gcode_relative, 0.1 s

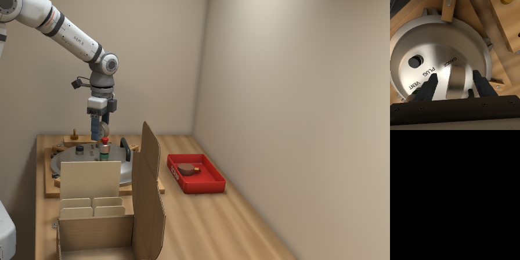R 475 101 109, -1 -1 -100, 72 69 -1, 68. Camera -118 -1182 615, 57 76 -31, 82 -57 11

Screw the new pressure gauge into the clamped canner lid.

G91 G1 X0.1 Y-0.5 Z0.3 A0.0 B0.0 C11.2 S67.6
